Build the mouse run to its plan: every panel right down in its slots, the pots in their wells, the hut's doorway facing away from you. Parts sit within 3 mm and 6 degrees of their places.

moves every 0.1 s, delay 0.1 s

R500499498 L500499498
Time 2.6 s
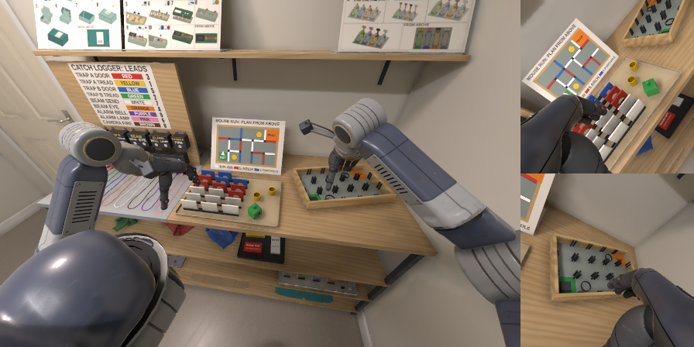C538 R554585353500600500548500588096t515488623i521606624m504606625r487607622l472604602e590566277 L442591339500600500452500413096t515512623i521394624m504394625r487393622l472396602e396599280 E530538

hold
Ri501500500r500489501l500498501
Ri502500500m501500500r500458494l502476507
Ri502500500m502500500r502437467l506446496 L501499499
Rm502500500r503451448l507440468
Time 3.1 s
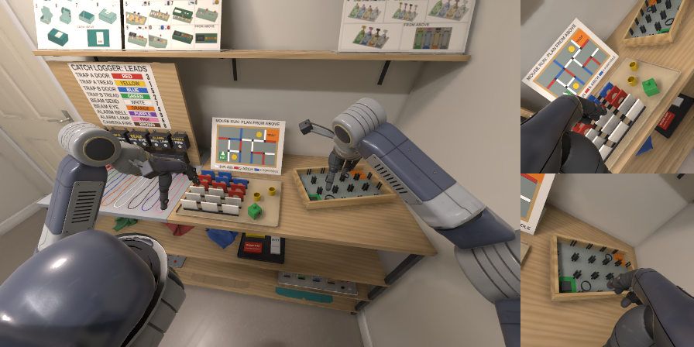C538 R554585353500600500548500588096t515488623i523605624m505606625r488561612l474575609e590566277 L442591339500600500452500412096t515512623i521394624m504394625r487393622l472396602e396599280 E530538

Rl505463455
Rl501490466
Rl500500486
Rr500500498l500502495
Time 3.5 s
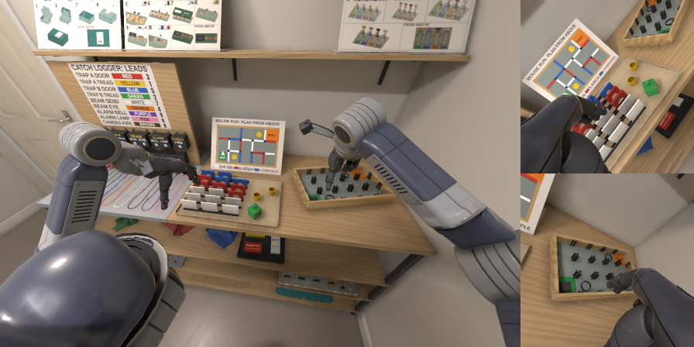C538 R554585353500600500548500588096t515488623i523606624m506606625r490540571l478538563e590566277 L442591339500600500452500412096t515512623i521394624m504394625r487393622l472396602e396599280 E530538

Rr500501496l500501497 L499500498
L496503498499498499500
Rr500500498 L490509499496495498500
Rr500500499 L484516499493493498500e499506486
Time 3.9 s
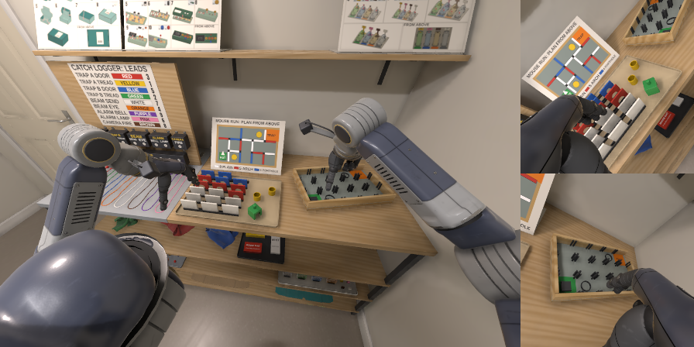C538 R554585353500600500548500588096t515488623i523606624m506606625r490540567l478539560e590566277 L438594339502600496456497410096t515512623i521394624m504394625r487393622l472396602e396600279 E530538

L477524497491490497500e499508479
L471531494489487495500e501511473
L467538490487485494500e504514469
L464545485485483493500e506515465
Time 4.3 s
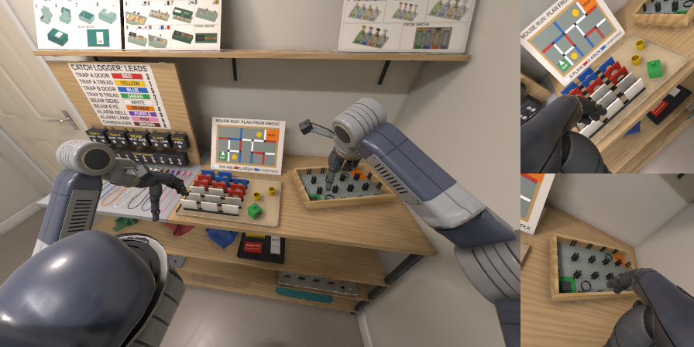C538 R554585353500600500548500588096t515488623i523606624m506606625r490540566l478539560e590566277 L428607336511598481471485405096t515512623i521394624m504394625r487393622l472396602e397605267 E530538

L464553479484481492500e510516462
L466560471482480491500e514517461
L470565463481480491500e519518461
L476569457481480490500e523518462
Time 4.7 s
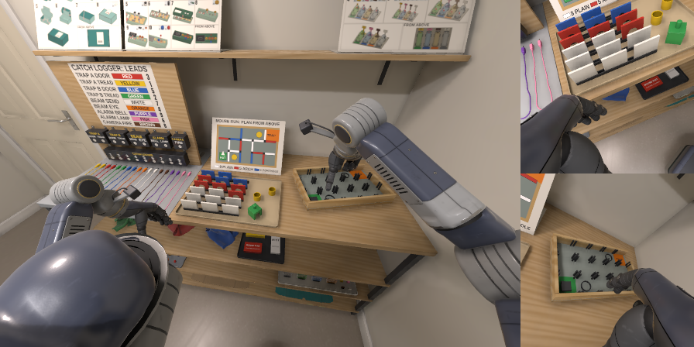C538 R554585353500600500548500588096t515488623i523606624m506606625r490540566l478539560e590566277 L414633323533587462496462408096t515512623i521394624m504394625r487393622l472396602e404613250 E530538

L486571451481480489500e527518464
L497571447481481488500e531518468
L508569446481483487500e534517472
L518565447482485487500e535516477
